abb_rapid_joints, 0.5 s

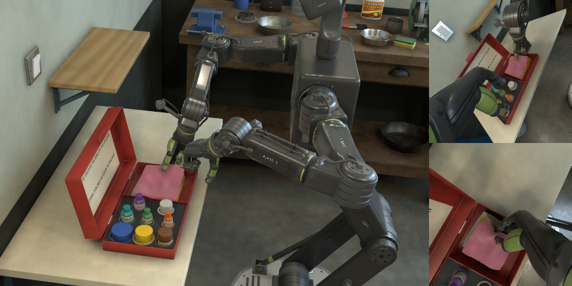R joints 88 -1 -104 86 -108 77 10, 473 116 903, 32 57 -76, 5 -81 -59, 1, tips 16 41 123, 23 57 125, 6 57 124, -10 43 56, -22 41 51. L joints 87 105 -78 130 107 -55 -16, 338 339 1054, 8 -6 -100, -78 62 -10, 40, tips 15 -19 124, 23 -74 125, 6 -75 125, -10 -40 66, -21 -39 60. Torso joints 439. Base. Camera 210 1626 1965, 6 -84 -53, -99 -10 5
T_ROB_R: MoveAbsJ [88.1,-1.2,-104.3,85.7,-108.0,77.0,10.5], vmax, fine, tool0;
T_ROB_R: g_MoveTo 0.8;
T_ROB_R: Set_thumb [16.3,40.9,123.2];
T_ROB_R: Set_index [23.1,56.9,125.1];
T_ROB_R: Set_middle [5.9,56.5,124.4];
T_ROB_R: Set_ring [-10.4,42.6,56.1];
T_ROB_R: Set_little [-21.9,41.4,51.1];
T_ROB_L: MoveAbsJ [86.9,104.6,-77.9,129.8,106.8,-55.2,-16.1], vmax, fine, tool0;
T_ROB_L: g_MoveTo 40.3;
T_ROB_L: Set_thumb [14.9,-19.0,124.2];
T_ROB_L: Set_index [23.4,-74.1,125.1];
T_ROB_L: Set_middle [6.1,-74.5,124.8];
T_ROB_L: Set_ring [-9.9,-40.2,66.2];
T_ROB_L: Set_little [-21.5,-39.4,59.9];
Set_torso [439.1];
Set_base [0.0,0.0,0.0];

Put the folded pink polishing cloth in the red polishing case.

T_ROB_R: MoveAbsJ [87.3,-1.5,-103.1,85.3,-108.6,78.2,10.1], vmax, fine, tool0;
T_ROB_R: g_MoveTo 15.5;
T_ROB_R: Set_thumb [14.9,30.3,124.4];
T_ROB_R: Set_index [23.8,62.8,125.4];
T_ROB_R: Set_middle [6.0,63.2,125.4];
T_ROB_R: Set_ring [-10.4,40.3,65.5];
T_ROB_R: Set_little [-21.0,39.3,56.7];
T_ROB_L: MoveAbsJ [86.9,104.6,-78.0,129.8,106.8,-55.1,-16.1], vmax, fine, tool0;
T_ROB_L: g_MoveTo 40.4;
T_ROB_L: Set_thumb [15.0,-19.3,124.6];
T_ROB_L: Set_index [23.4,-73.4,125.1];
T_ROB_L: Set_middle [6.1,-74.6,125.4];
T_ROB_L: Set_ring [-9.8,-40.1,65.9];
T_ROB_L: Set_little [-21.2,-39.1,59.5];
Set_base [0.0,-0.1,0.0];
